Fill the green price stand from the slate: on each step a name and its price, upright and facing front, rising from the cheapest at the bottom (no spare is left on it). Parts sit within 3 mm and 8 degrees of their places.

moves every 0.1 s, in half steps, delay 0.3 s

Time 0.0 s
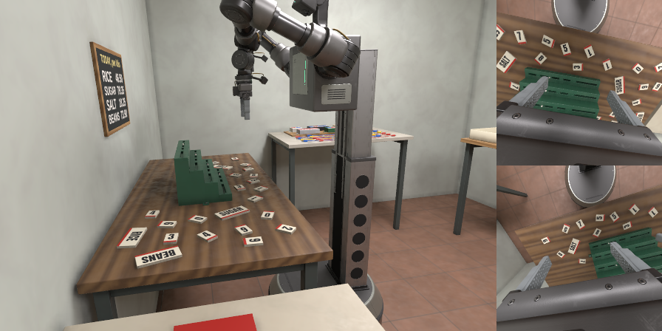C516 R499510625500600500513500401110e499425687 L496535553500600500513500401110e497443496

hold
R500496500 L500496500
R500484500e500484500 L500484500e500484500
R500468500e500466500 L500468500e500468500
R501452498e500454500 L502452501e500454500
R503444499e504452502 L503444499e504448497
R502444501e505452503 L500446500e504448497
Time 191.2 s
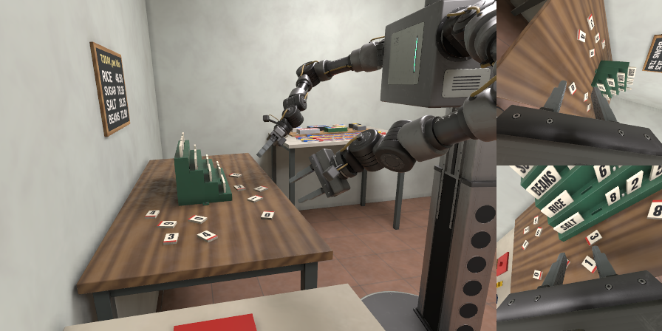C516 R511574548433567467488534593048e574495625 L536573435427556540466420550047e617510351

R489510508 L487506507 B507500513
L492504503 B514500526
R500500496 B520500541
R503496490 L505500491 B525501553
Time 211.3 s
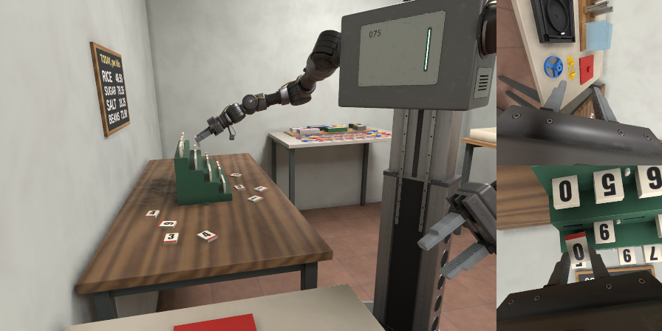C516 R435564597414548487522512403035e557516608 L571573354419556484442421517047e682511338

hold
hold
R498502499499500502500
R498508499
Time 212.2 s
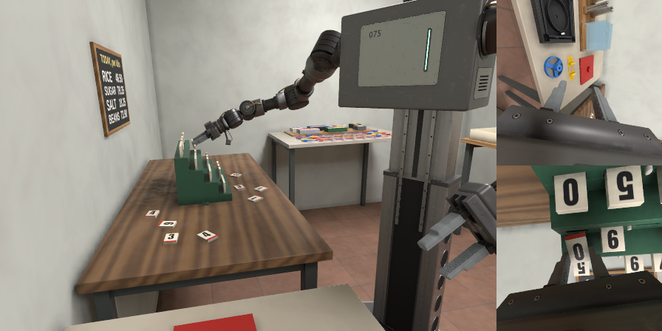C516 R433567597412546487522513403035e555519606 L571573354419556484442421517047e682511338

R504504497494500511500
R505504498492500516500
R507504499491500518500
R506506501489502517500
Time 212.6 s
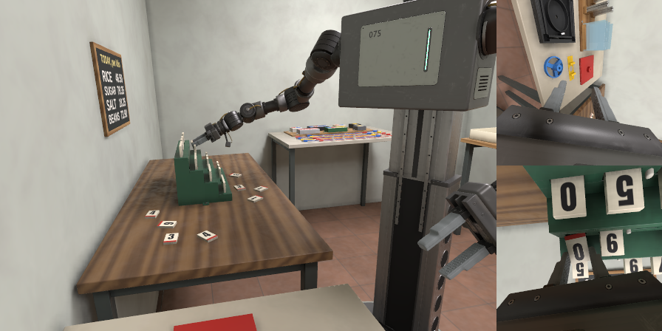C516 R433568596411543486521513403035e556522605 L571573354419556484442421517047e682511338

R505504503487502516500
R504504505485500515500
R504504505486500513500
R503504504487500511500
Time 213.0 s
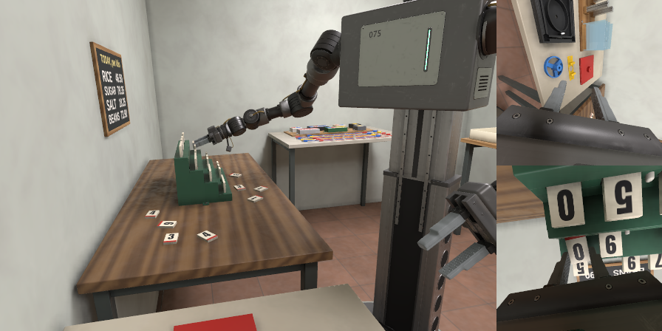C516 R434569597406531485519509402035e560529601 L571573354419556484442421517047e682511338

R503506504491502509510
hold
R502502501497500501500
hold
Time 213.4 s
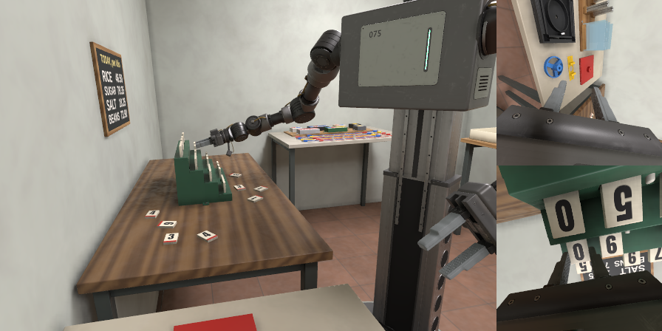C516 R435570598404521482519501402035e561534598 L571573354419556484442421517047e682511338

hold
hold
hold
R506494501
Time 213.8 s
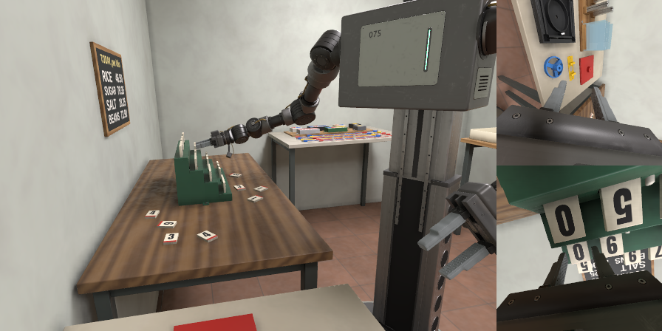C516 R435570598404520482518500402045e561535598 L571573354419556484442421517047e682511338

R517488502
R535480502
R547470500
R552454478
R550444452504496497503e557466521
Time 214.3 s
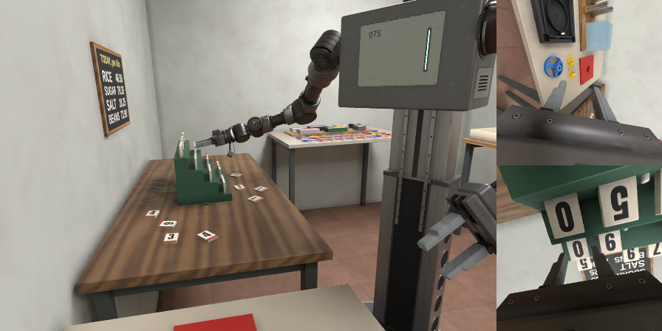C516 R438568598404520482518500402045e565534599 L570573354419556484442421517047e682511338

R543438423511488492500e537428542
R535440403519480485500e509404552
R528446386526472480500e484396552
R525454380532464478500
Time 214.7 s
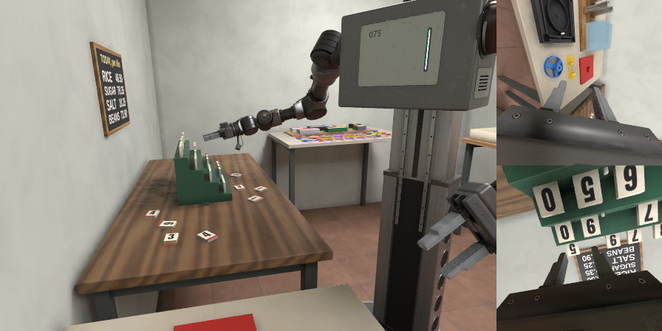C516 R448558590405523480521502402048e576525604 L571573354419556484442420517047e682511338

R520460375534458477500
R519466372535452476500
R519474372534448475500
R518478371531446476500e382414497
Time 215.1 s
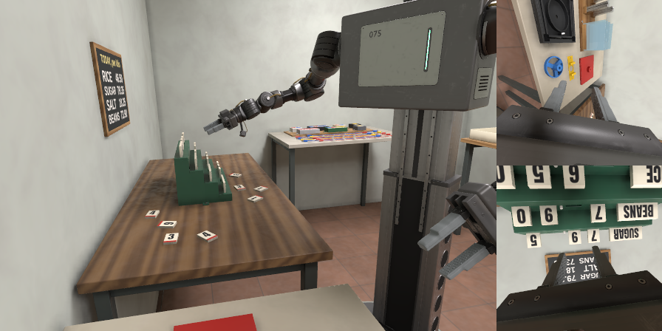C516 R454547565416542466545517412048e569504614 L571573354419556484442420517047e682511338

R517484373527442478500e375436480
R516488375526440480500e369452465
R517494378524440481500e367464453
R515498377519438481500
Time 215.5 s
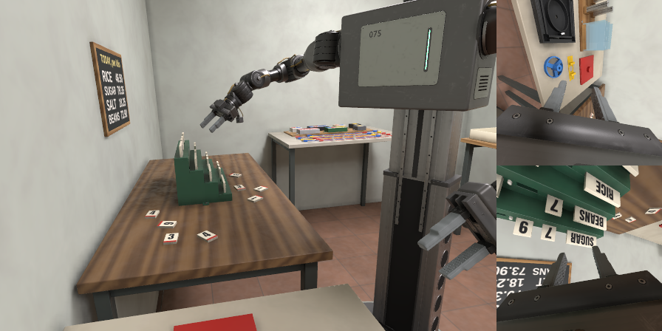C516 R458543539442564450577524441048e545486613 L571573354419556484442421517047e682511338

R514506379514438482500
R513510380511438483500
R516518384508438484500
R513520385504438484500e387488393
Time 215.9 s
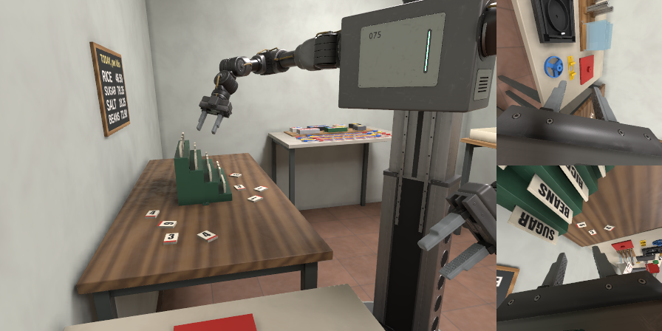C516 R461543514475577442597518483048e518480601 L571573354419556484442421517047e682511338

R511530388500440487500
R509536392498444487500
R512548396494448486500
R509554396493452487500
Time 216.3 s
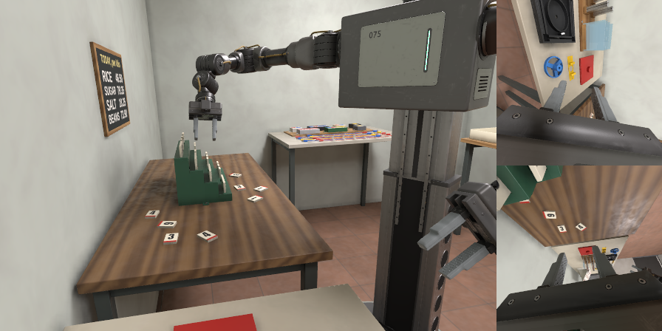C516 R463547490510580441596508527048e494478579 L571573354419556484442421517047e682510338

R507564404492458489500
R506574411492464489500
R504586419491472491500
R500596426494480495500
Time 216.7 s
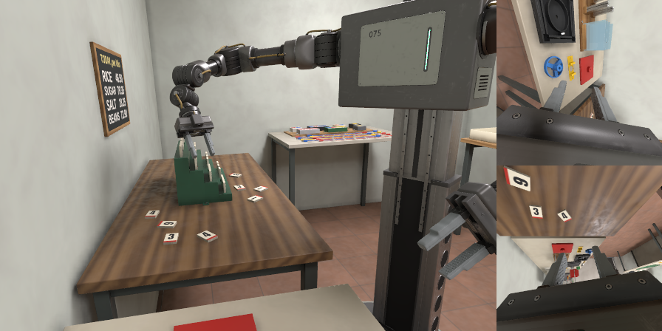C516 R465558469538576446581501558048e480482551 L571573354419556484442421517047e682511338

R499604441496488498500
R498610452
R498602470
R499588481
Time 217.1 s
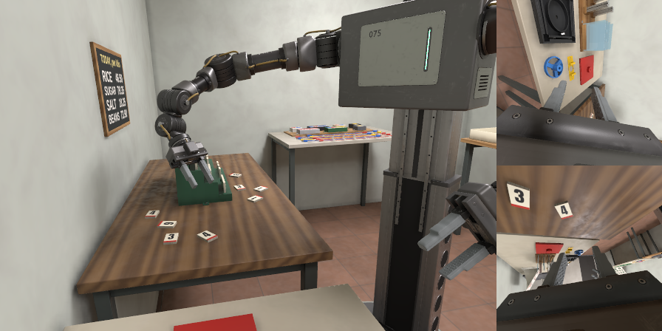C516 R466577453551571450570500571048e477494524 L571573354419556484442421516047e682511338

R497572492
R498554495
R498536499
R498522499
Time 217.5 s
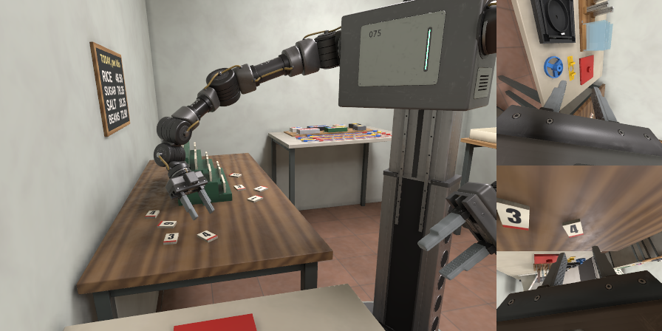C516 R466596449551571450570500571048e481507510 L571573354419556484442421517047e682511338

R498508499500500500500
R500502500
hold
hold
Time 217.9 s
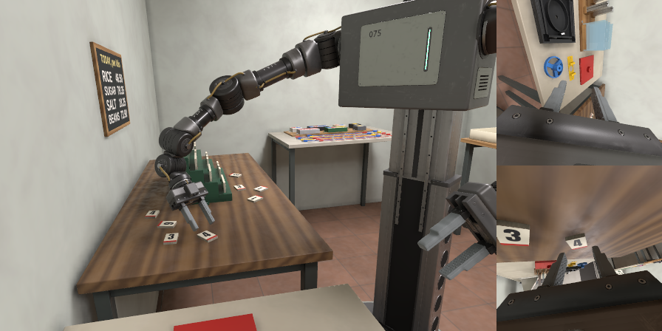C516 R466601448550571450570500571048e483511506 L571573354419556484442421517047e682511338

hold
R500512500
R500526500
R500530500e514524482
R499522497500500500479
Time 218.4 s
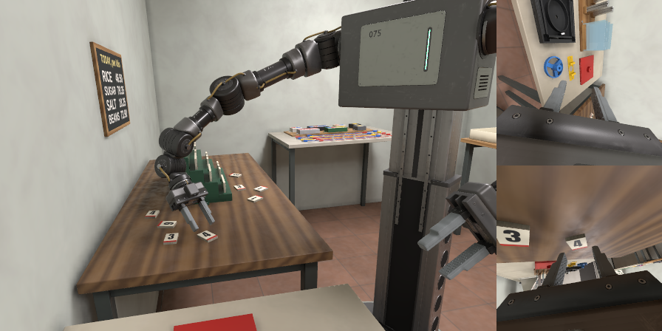C516 R466602448550571450570500571048e483512506 L571573354419556484442421517047e682511338

R500512500
hold
hold
hold
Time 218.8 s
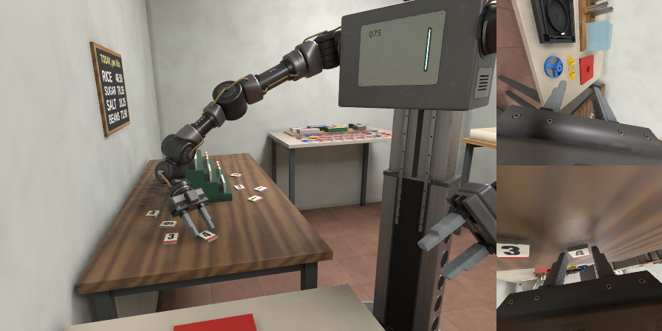C516 R466607448551571451570500571036e486516502 L571573354419556484442421517047e682511338

R500494500
R500486500500500500490
R501470503
R504460505
R511452513
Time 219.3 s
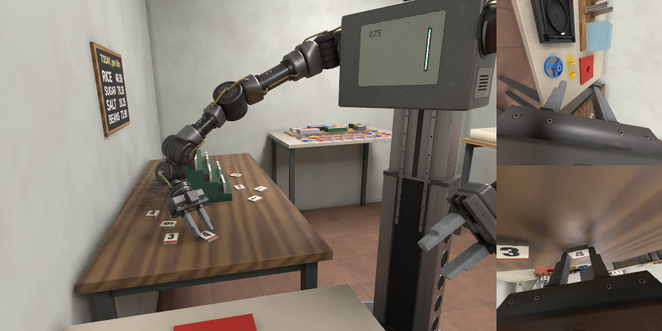C516 R466606448550571451570500571035e485515504 L571573354419556484442421517047e682511338

R519450519
R528448528498498504500
R536450535499498506500
R539450543500496509500
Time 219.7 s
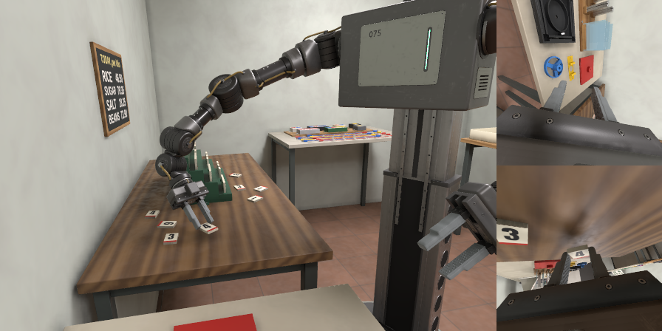C516 R467598450550571451570500571035e480507514 L571573354419556484442420517047e682511338

R542450549499496511500
R544450554497494514500
R547450561497494519500
R550450569498492521500
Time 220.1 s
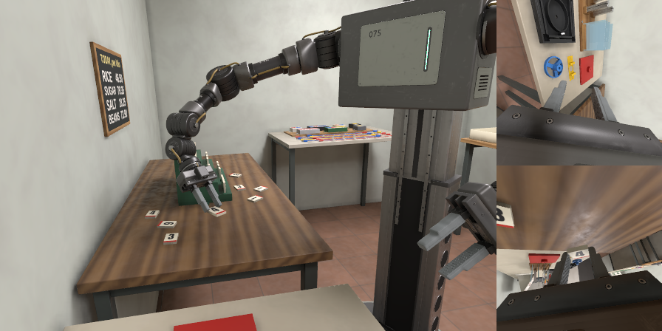C516 R474588457547573451569504572035e478498534 L571573354419556484442420517047e682511338

R551448576499490524500
R548448586500488530500
R546450594500488534500
R543452604503484538500
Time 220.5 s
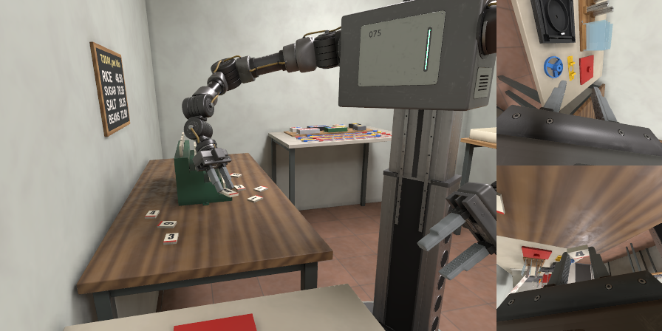C516 R484578470538579452565515575035e482490556 L571573354419556484442420517047e682511338

R536454612503482542500
R524460619505480546500
R514466625509478548500
R497474627514476550500
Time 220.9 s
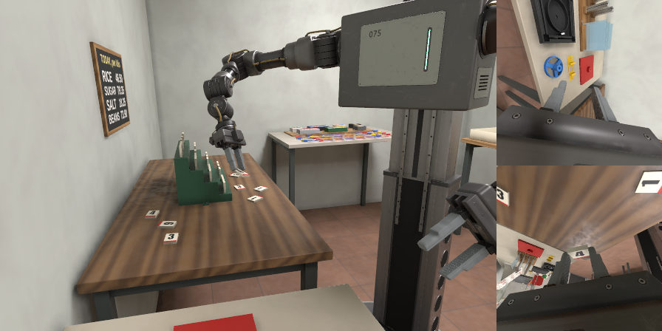C516 R492567490521587455551529581035e495482580 L571573354419556484442420517047e682511338

R482482629516476551500e612492588 Le500500500
R463492627519476550500e611498576
R448504622520476549500e605502562
R431516615522478543500e582502543
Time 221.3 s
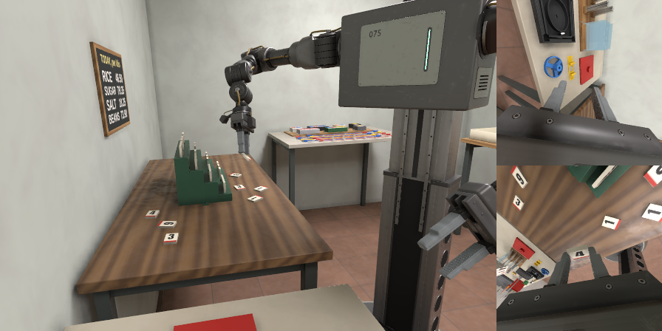C516 R494561516495593463526537589035e516478600 L571573354419556484442420517047e682511338

R418524601522480541500
R405534590522484536500
R402542580520486531500
R410544559514490521500e484512492
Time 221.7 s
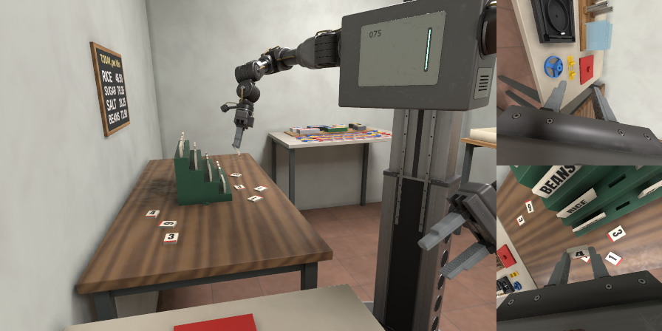C516 R483562540470592473500528596035e533479610 L571573354419556484442420517047e682511338

R420546541509494514500e471516487
R436540523505498507500
R451534511
R470526502
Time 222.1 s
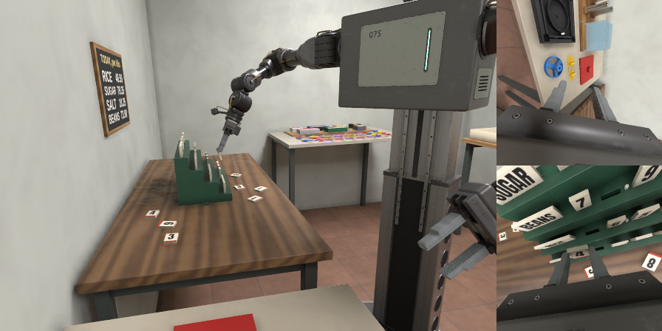C516 R464571555456587480487515598035e532481609 L571573354419556484442421517047e682511338

R482518500
R492508498
hold
hold
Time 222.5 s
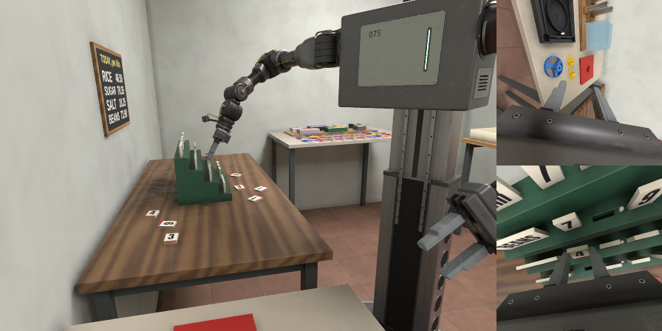C516 R455577558454587482486513598035e525482606 L570573354419556484442421517047e682511338

hold
R500504500
R500508500499498502500
R498510499
R496508503
